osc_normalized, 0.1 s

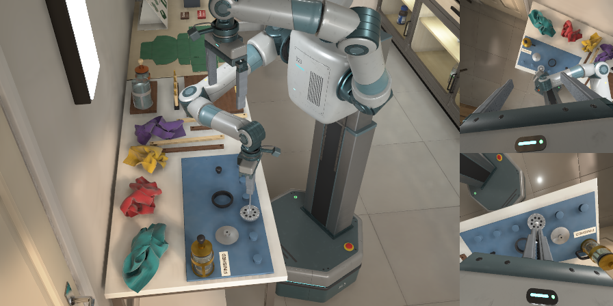R 465 110 158, 0 0 -100, 80 60 0, 5. L 583 144 647, 0 0 -100, 0 -100 0, 128. Base. Camera 1169 1035 1377, -41 -62 -67, -83 56 -1

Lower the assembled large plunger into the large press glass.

[0.002, -0.018, 0.069, 0.001, -0.003, 0.016, 1.00, 0.000, 0.000, 0.000, 0.000, 0.000, 0.000, -1.00, 0.000, 0.000, 0.000]
